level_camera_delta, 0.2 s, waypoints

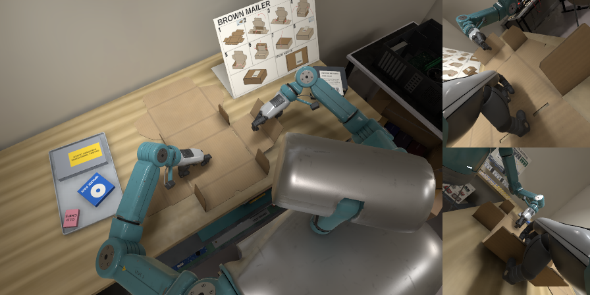R 129 862 562, -29 94 -19, -80 -34 -49, 28, tips 16 17 107, 16 77 107, 6 44 74. L -102 915 432, 0 100 1, -85 0 -53, 28, tips 16 -17 106, 16 -77 107, 6 -44 74. Base. Camera 913, -1 87 49, 100 1 0

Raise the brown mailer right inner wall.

R488480494500500500499t500500500i500500500m500500500 L500507500499500500502t499501500i500498501m500500500
